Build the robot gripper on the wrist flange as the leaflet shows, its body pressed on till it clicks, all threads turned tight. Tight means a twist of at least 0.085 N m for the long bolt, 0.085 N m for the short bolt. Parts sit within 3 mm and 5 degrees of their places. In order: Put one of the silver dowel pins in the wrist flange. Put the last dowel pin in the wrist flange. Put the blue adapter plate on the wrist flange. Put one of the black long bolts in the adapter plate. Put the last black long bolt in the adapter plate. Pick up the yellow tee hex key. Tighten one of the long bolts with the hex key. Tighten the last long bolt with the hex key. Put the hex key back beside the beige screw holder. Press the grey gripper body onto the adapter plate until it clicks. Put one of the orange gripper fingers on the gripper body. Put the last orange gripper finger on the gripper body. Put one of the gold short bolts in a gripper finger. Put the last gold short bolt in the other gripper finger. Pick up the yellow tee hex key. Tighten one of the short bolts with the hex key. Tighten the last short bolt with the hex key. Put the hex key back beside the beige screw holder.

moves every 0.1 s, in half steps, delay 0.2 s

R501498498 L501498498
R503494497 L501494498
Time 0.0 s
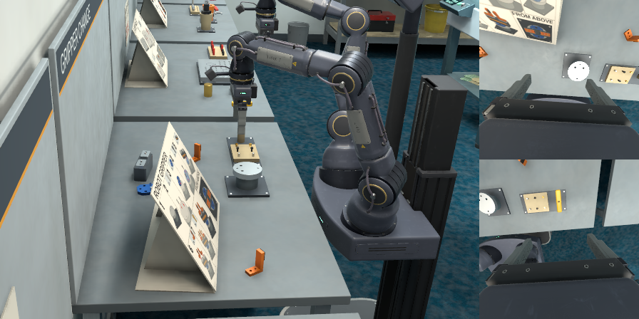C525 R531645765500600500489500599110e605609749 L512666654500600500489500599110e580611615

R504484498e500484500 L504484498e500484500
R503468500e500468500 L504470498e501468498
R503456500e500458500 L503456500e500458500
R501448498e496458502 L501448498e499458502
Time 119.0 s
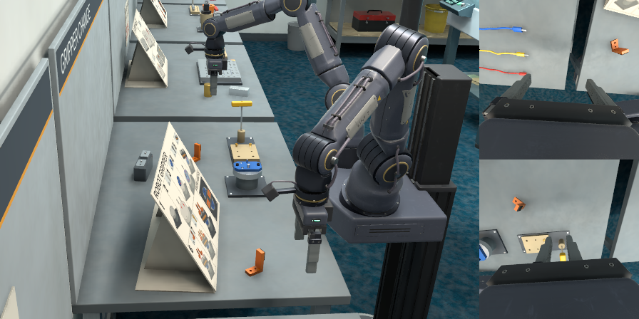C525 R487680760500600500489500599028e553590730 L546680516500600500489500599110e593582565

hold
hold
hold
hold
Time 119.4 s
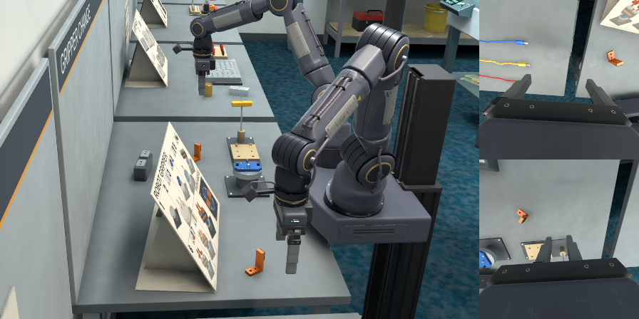C525 R480680759500600500489500599028e546590729 L539680515500600500489500599110e586581564

hold
hold
hold
R492504485500490500534
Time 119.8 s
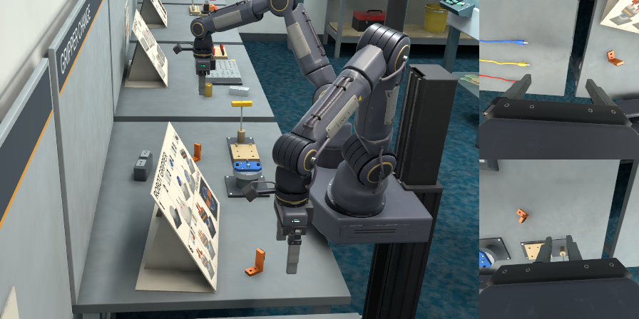C525 R480680759500600500489500599028e545590729 L538680515500600500489500599110e585582564

R479512466500480500500
R464520446500468500500
R458526432500458500500
R450528423500450500500
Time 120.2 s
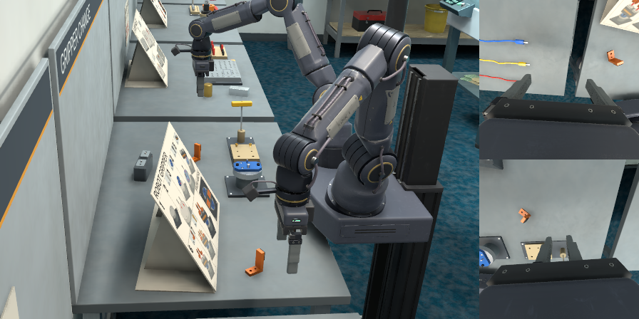C525 R478681755500600500482500598028e544591728 L539680515500600500489500599110e585582564

R447530421500448500500
R448530419499450502500
R447530418499448502500
R447530418502448501500
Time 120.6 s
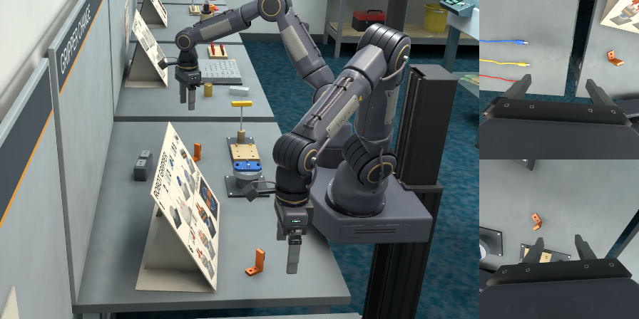C525 R467687740501600500449500586062e536595725 L538680515500600500489500599110e585582564

R445530416502448501500
R447528418499450502500
R447530421499448502500
R448530422500450500500
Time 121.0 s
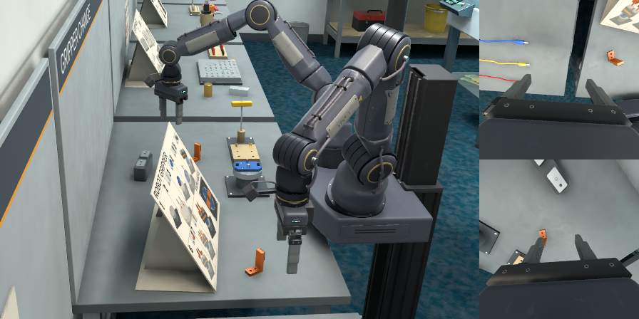C525 R456693724500600500423500564062e526601720 L538680515500600500489500599110e585582564

R448532419500450500500
R451534424499454502500
R460536439500460503500
R476536464500476503500
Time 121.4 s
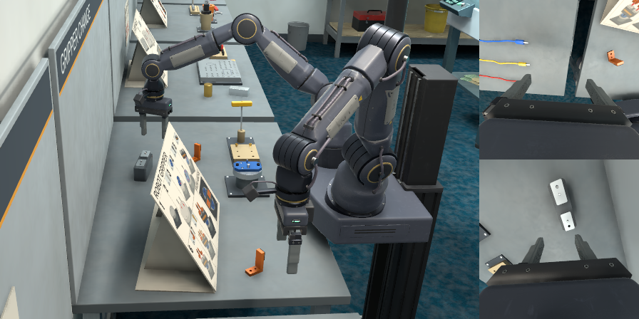C525 R443701704501600500403501526062e515612712 L538680515500600500489500599110e585581564

R492532485499490502500
R500518497
R502504501
hold
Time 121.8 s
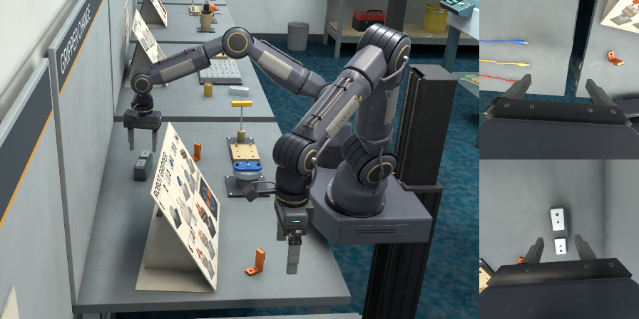C525 R437709695500600500400500506062e509620708 L538680515500600500489500599110e586581564

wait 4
R500498503
hold
hold
hold
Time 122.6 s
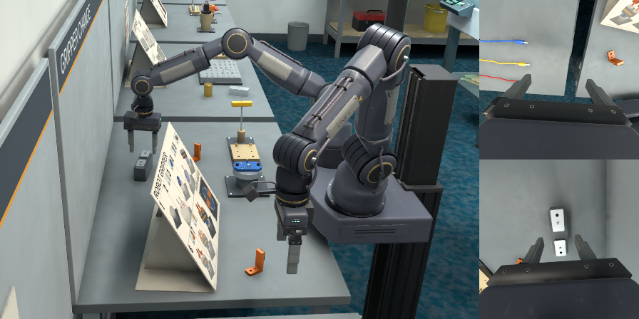C525 R437710695500600500400500506062e509621708 L539680515500600500489500599110e585581564

R504518501
R504538501
R503552500501500498500
R502552501
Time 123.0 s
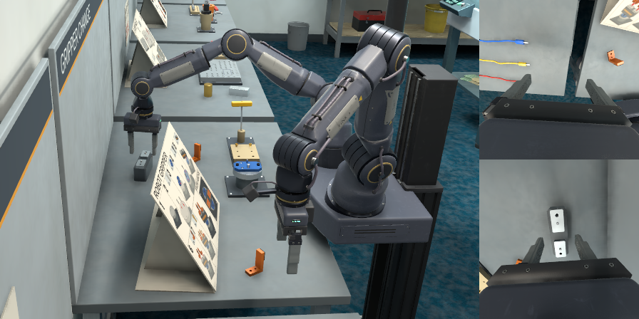C525 R437712695500600500400500506062e508621708 L539680515500600500489500599110e585581564

R502542501
R503528503
R502514501
hold
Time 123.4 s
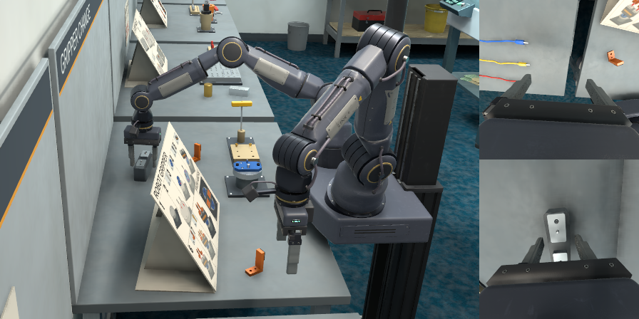C525 R437723695501600500400501506062e506627707 L538680515500600500489500599110e585581564

hold
R503498500500500500460
R503498500500500500460
R502498501500500500460
R502498501499500502460
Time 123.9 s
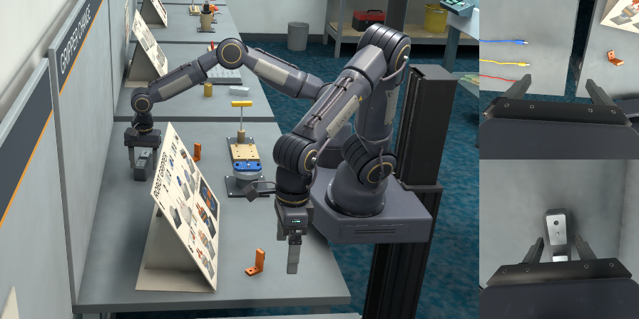C525 R437724695501600500400501506061e505628707 L539680515500600500489500599110e586581564

R502498501499500502460
R503498500500500500500
hold
hold
hold
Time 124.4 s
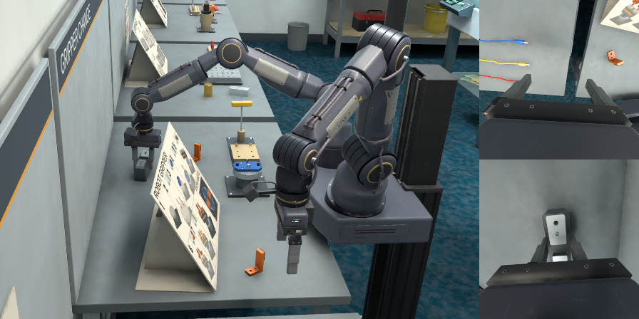C525 R437724695500600500400500506040e505628707 L538680515500600500489500599110e586581564

hold
R502482501
R502466501
R502458501
R502460501
R502474501
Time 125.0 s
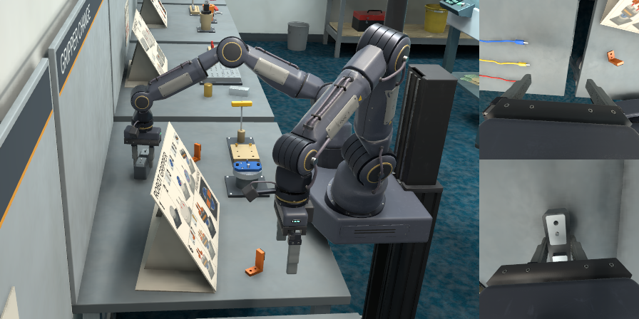C525 R437721695501600500400501506040e506626707 L538680515500600500489500599110e586581564

hold
hold
B499500500
B492500500
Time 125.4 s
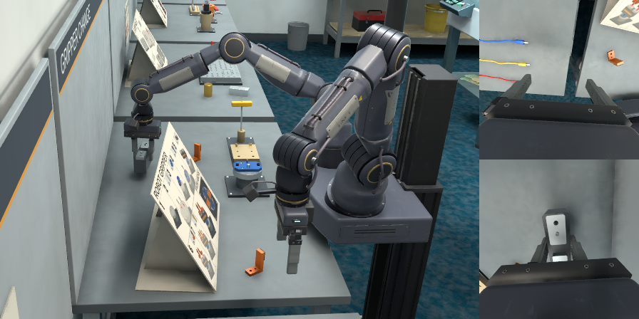C525 R437716695500600500400500506040e507624708 L538680515500600500489500599110e586581564

B478500500
B464499500
B452499500
B444499500
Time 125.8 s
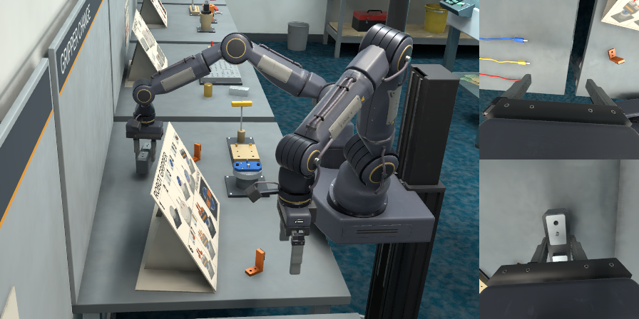C525 R441717695501600500400501506040e512624708 L542680515501600500489500599110e590581565

B443500500
B446500500
R498500499 B454499500
B466499500
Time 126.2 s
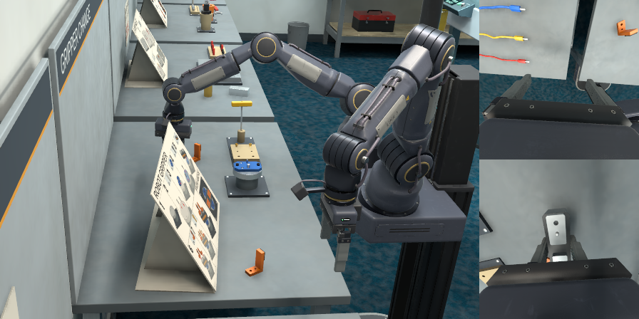C525 R464716698500600500400500506040e534623711 L566680518500600500489500599110e613581568

B481500500
L497500500
hold
hold
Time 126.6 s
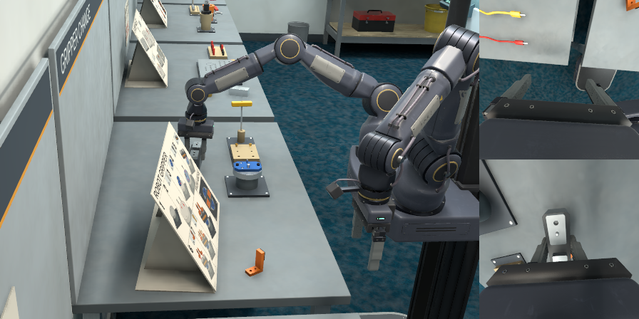C525 R479716700500600500400500506040e548624713 L581680521500600500489500599110e627582569

hold
hold
R503480500500518500500 L502498501
R503464500500538500500
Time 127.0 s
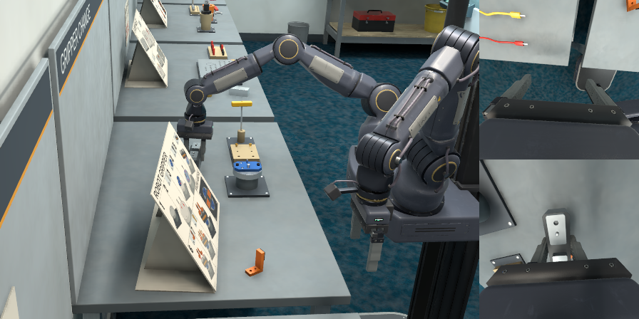C525 R479716700500600500400500506040e549624713 L580680520500600500489500599110e627582569

R502442501500560500500
R504428501500580500500
R511424496500592500500
R519432490500592500500
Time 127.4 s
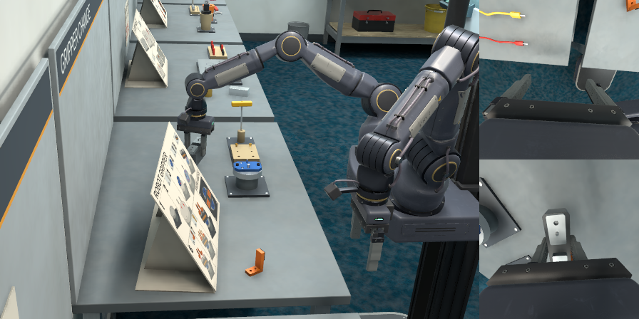C525 R479710700501600500405501532040e550620711 L580680520500600500489500599110e627582569

R531446485500596500500
R544462479500596500500
R556478474500594500500
R564486468500596500500
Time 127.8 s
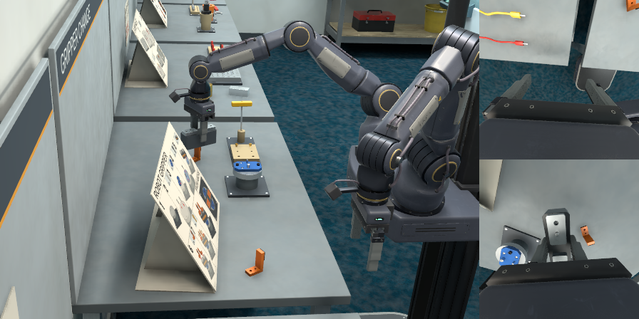C525 R482696698500600500449500586040e556611708 L580680520500600500489500599110e627582569

R571492466500598500500
R571494466500596500500
R571494466500596500500
R571494466500596500500
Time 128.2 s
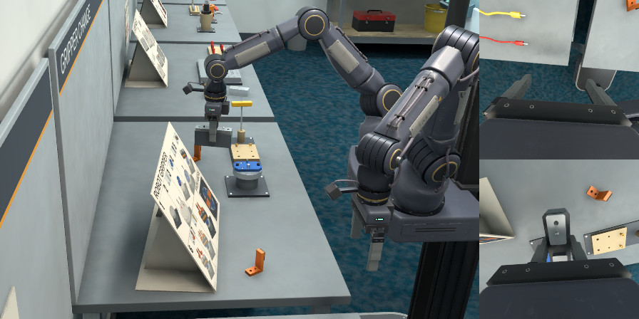C525 R495693691500600500518500598040e565599702 L580680520500600500489500599110e627582569

R572494464500596500500
R569496465500596500500
R564504468500588500500
R556516474497576500500
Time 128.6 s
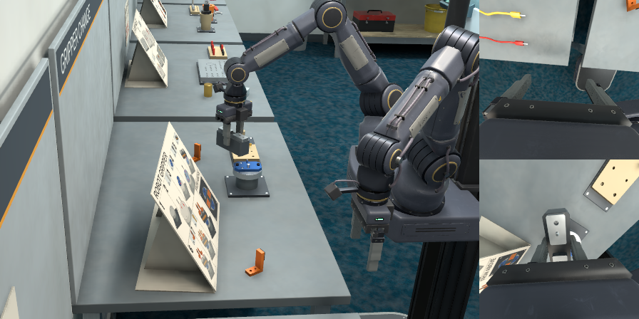C525 R511693683500600500579500562040e575591694 L580680520500600500489500599110e627582569

R533524486497546500500
R514526496500518500500 L503498503
R503516503
R503504503500500500500
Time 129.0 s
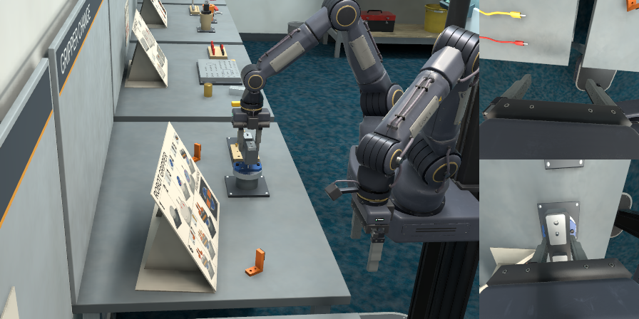C525 R522697678499600499599501513040e582588687 L580680520500600500489500599110e627582569

hold
hold
R502496501
R499500502
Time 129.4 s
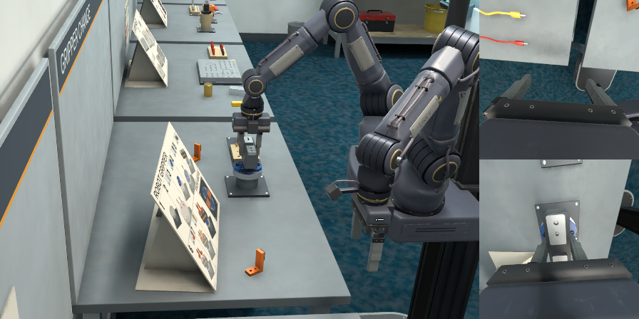C525 R522699678500600500599500511040e581589686 L580680520500600500489500599110e627582569

R499504502
R500506500
R502508501
R502508501
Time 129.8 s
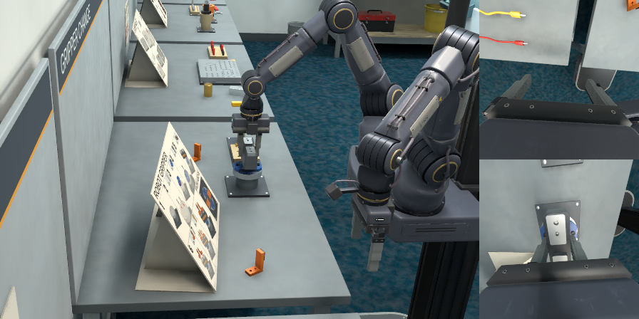C525 R521701678500600500599500512040e580589686 L580680520500600500489500599110e627582569

R502508501
R502504501
R503504503
R503506503
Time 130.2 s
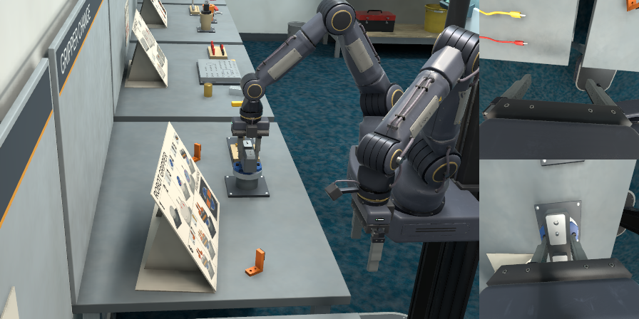C525 R521703678500600500599500512040e578590686 L580680520500600500489500599110e627582569

R503508503
hold
hold
hold
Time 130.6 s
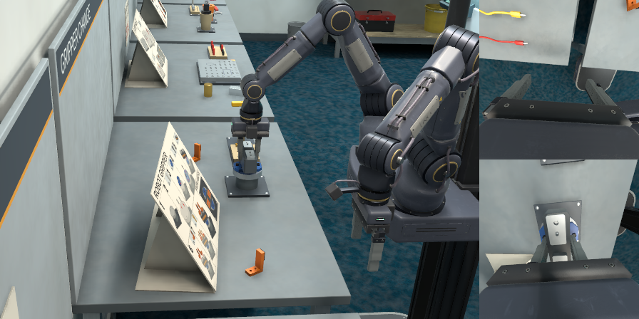C525 R521703678500600500599500512040e578591685 L580680520500600500489500599110e627581569

hold
R503512503
R503516503
R503520503
hold
R504520501
hold
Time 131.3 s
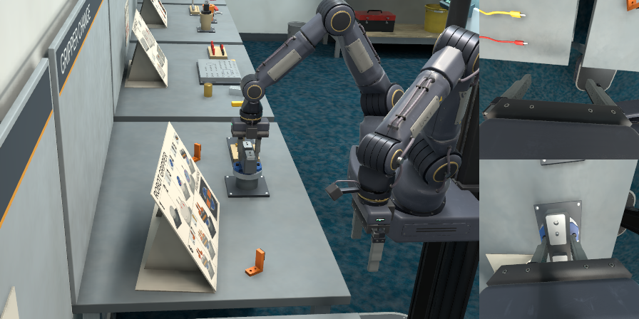C525 R521704678500600500599500512040e577591685 L580680520500600500489500599110e627582569

hold
R504522501
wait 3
R504514501
R504506501
R504498501
R504492501
R504490501
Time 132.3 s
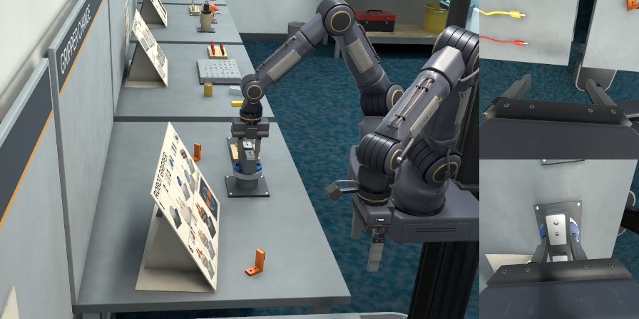C525 R521704678500600500599500512040e578591685 L580680520500600500489500599110e627582569

hold
hold
R503494500
R503502500500500500511
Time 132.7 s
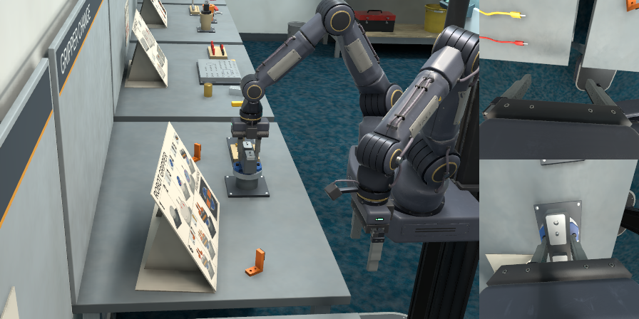C525 R521704678500600500599500512040e578591686 L580680520500600500489500599110e627582569

hold
hold
hold
hold
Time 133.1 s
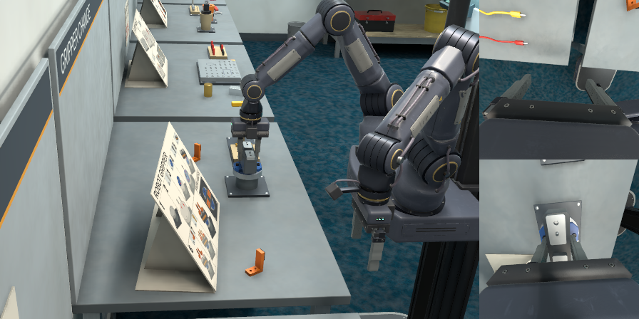C525 R521704678500600500599500512040e578591685 L580680520500600500489500599110e627581569

hold
hold
R502500504
hold
hold
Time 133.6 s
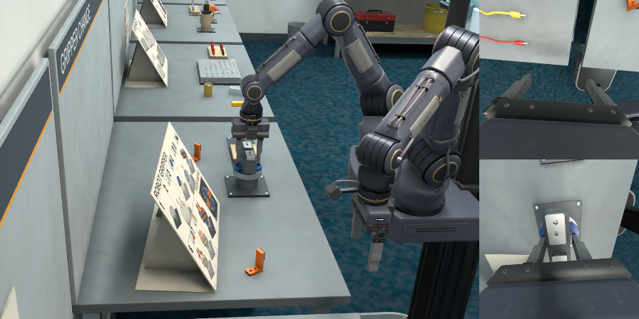C525 R521704677500600500599500512051e578591685 L580680520500600500489500599110e627582569

R502498501
R502496501
R502480501
R502458501
R502432504500498500500
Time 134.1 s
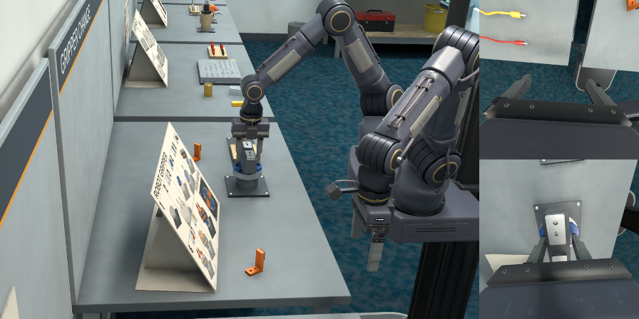C525 R521704678500600500599500512051e578591685 L580680520500600500489500599110e627582569

R497420510500490500493
R476444532500458500500
R453476555500424500500
R442504569501408498500
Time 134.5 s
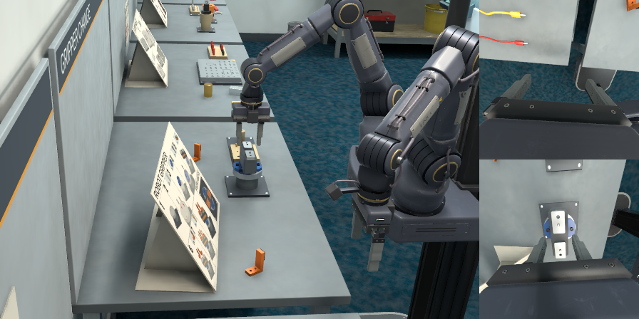C525 R520689679499600500598501518050e584586689 L580680520500600500489500599110e627582569

R442514569500406500500
R443518567500406500500
R443518570502404501500
R440518570502402501500
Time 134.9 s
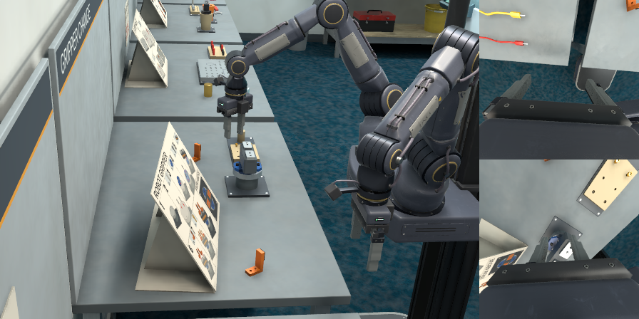C525 R508690692500600500566500575044e576590699 L580680520500600500489500599110e627582569

R442518569499402502500
R442518569500402500500
R443516567502404501500
R442520569500402500500
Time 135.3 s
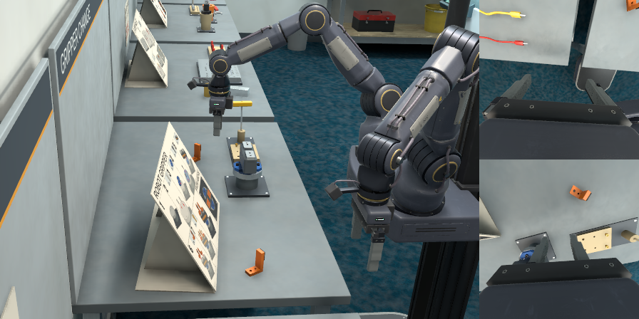C525 R495694707500600500499500600044e566599710 L580680520500600500489500599110e627582569

R444526566499406502500
R455546553499424502500
R468562541502444501500
R485554521502470501500
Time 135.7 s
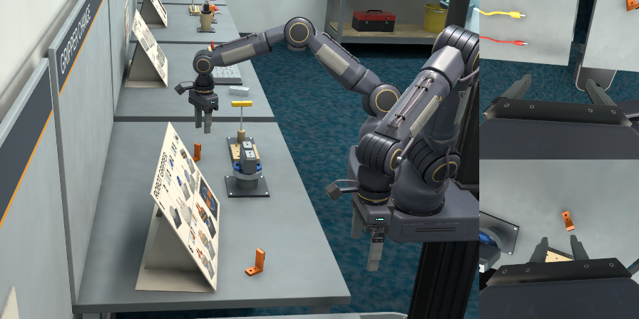C525 R482700721500600499435500576044e557612719 L580680520500600500489500599110e627582569

R494538508
R500518500500498503500
hold
R503498500500500500500
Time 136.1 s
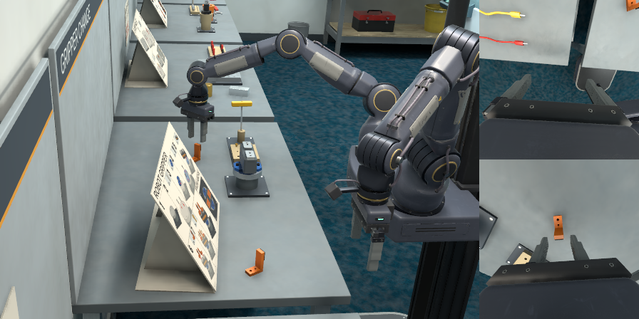C525 R478710725500600500421500562044e552622722 L580680520500600500489500599110e627582569

hold
hold
hold
hold
R503514500
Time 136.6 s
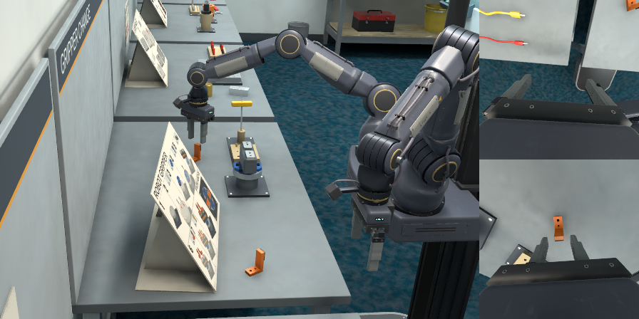C525 R478711725500600500421500562044e551622722 L580680520500600500489500599110e627582569

R503530500
R502546501
R502554501
R502552501
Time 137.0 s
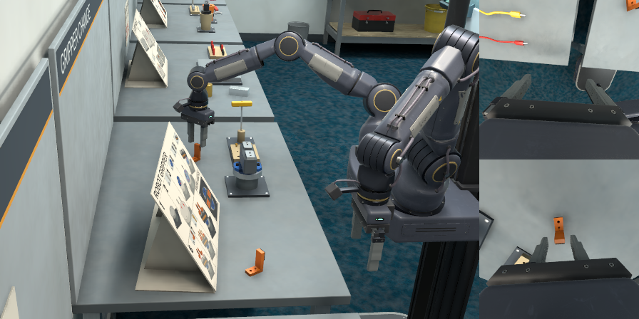C525 R478715725500600500421500562044e551624722 L580680520500600500489500599110e627582569

R502542501
R502528501
R503520500
R503510500
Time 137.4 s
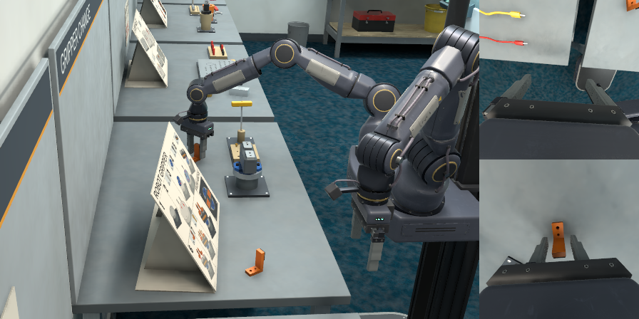C525 R478725725500600500421500562044e548630723 L580680520500600500489500599110e627582569

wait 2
R502498501500500500460
R502498501500500500460
R502500501500500500460
hold
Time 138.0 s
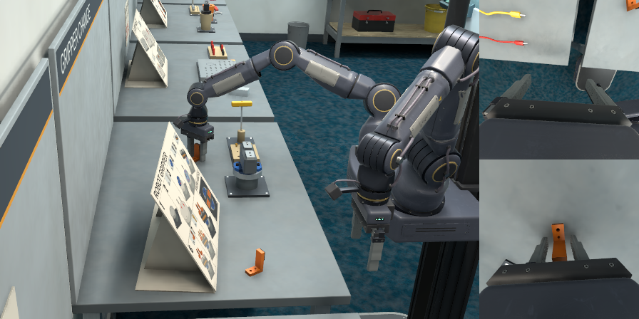C525 R478728725500600500421500562044e548632723 L580680520500600500489500599110e627582569

hold
hold
R501498498500500500468
hold
hold
